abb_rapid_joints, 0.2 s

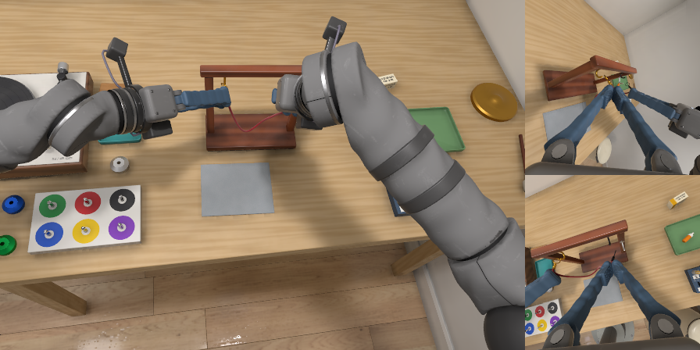R joints 76 34 -69 93 -149 93 19, 687 -128 208, 51 15 -85, 19 -98 -7, 0. L joints 58 35 -64 104 -151 46 69, 665 -4 213, 66 -63 -41, -16 -65 74, 0. Camera 254 -109 750, 47 1 -88, 20 -97 10
T_ROB_R: MoveAbsJ [76.0,33.7,-69.4,93.4,-149.2,93.1,18.6], vmax, fine, tool0;
T_ROB_R: g_MoveTo 0.0;
T_ROB_L: MoveAbsJ [58.0,34.6,-63.8,103.9,-150.5,46.0,69.0], vmax, fine, tool0;
T_ROB_L: g_MoveTo 0.0;

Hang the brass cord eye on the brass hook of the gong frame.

T_ROB_R: g_MoveTo 2.9;
T_ROB_L: MoveAbsJ [58.4,35.2,-64.7,101.6,-144.4,41.0,64.5], vmax, fine, tool0;
T_ROB_L: g_MoveTo 2.9;
